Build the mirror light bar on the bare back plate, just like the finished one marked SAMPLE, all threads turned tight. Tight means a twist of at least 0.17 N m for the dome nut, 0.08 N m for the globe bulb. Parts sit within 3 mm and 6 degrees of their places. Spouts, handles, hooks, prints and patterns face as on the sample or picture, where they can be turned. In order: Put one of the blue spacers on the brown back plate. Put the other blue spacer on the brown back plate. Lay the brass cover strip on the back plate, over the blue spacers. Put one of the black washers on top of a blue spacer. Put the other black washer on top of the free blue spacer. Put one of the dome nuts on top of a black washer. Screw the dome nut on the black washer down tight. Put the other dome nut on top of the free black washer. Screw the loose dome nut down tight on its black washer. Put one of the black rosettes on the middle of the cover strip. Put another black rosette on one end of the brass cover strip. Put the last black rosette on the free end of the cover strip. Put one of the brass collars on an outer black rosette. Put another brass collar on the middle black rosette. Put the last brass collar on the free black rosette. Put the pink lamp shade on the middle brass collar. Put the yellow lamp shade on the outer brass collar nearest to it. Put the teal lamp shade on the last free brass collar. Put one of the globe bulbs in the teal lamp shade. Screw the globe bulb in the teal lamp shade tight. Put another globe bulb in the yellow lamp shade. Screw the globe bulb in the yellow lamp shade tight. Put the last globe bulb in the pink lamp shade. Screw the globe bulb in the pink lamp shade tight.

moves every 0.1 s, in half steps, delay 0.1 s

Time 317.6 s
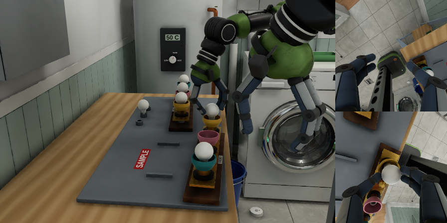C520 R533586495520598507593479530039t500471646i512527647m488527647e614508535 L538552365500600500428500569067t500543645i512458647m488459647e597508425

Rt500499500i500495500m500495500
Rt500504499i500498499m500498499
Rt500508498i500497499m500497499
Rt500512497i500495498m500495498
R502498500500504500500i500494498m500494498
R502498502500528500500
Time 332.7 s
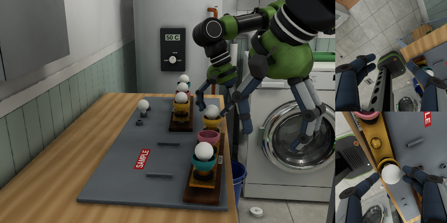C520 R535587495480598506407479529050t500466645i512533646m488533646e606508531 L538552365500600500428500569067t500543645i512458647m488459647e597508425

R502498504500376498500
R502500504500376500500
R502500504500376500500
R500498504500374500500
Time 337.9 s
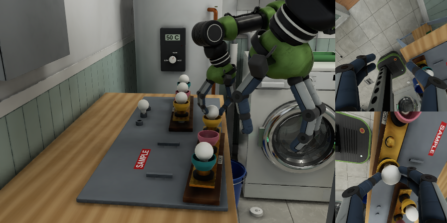C520 R534588495479598499403479493034t500472645i512523646m488523646e605508530 L538552365500600500428500569067t500543645i512458647m488459647e597508425

R502500496498626498500
R500500496498624500500
R498500498498624500500
R498500498498624500500
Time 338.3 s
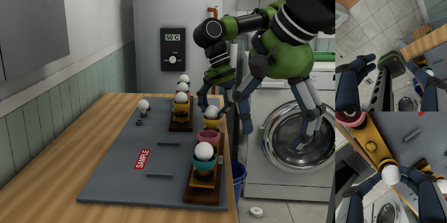C520 R534588495484598514426479564034t500472645i512524647m488524646e607508531 L538552365500600500428500569067t500543645i512458647m488459647e597508425

R498500500498626500500
R498500500500626500500
R498500500500624502500
R498500502500624502500
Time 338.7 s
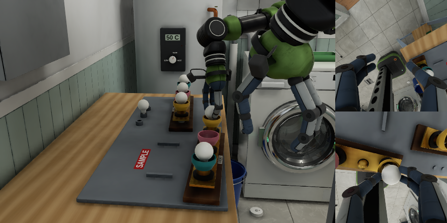C520 R534588495499598521493479597034t500472645i512524647m488524646e610508533 L538552365500600500428500569067t500543645i512458647m488459647e597508425

R500498502498622502500
R500498502498614502500
R500500502500598502500
R500500502500564502500
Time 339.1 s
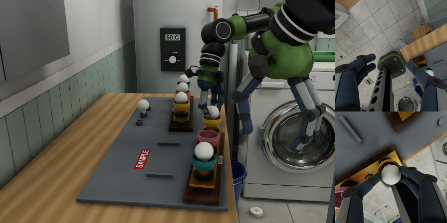C520 R534588495514598516562479575034t500472645i512524647m488523646e613508534 L538552365500600500428500569067t500543645i512458647m488459647e597508425

R502500502500532502500
Rt500506499i500493498m500492498
R502500500
hold
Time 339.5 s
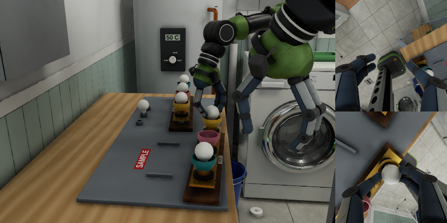C520 R533588495517598512581479555034t500472645i512524646m488524646e613508534 L538552365500600500428500569067t500543645i512458647m488459647e597508425

Rt500505499i500495499m500495498
Rt500502500i500498500m500498500
Rt500499500i500501500m500501500
Rt500498500i500502500m500502500
R502498500t500497500i500503500m500503500
R502484502t500496500i500504500m500504500
R502464502t500493500i500511500m500511500
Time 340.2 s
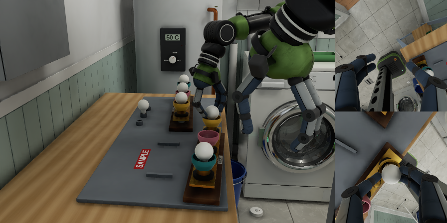C520 R533588495517598512581479555039t500470645i512526647m488526646e613508534 L538552365500600500428500569067t500543645i512458647m488459647e597508425

R497438508500502500500i500509500m500509500
R489424519500506502500m500507500
R465438546498512504500
R443466570496518506500
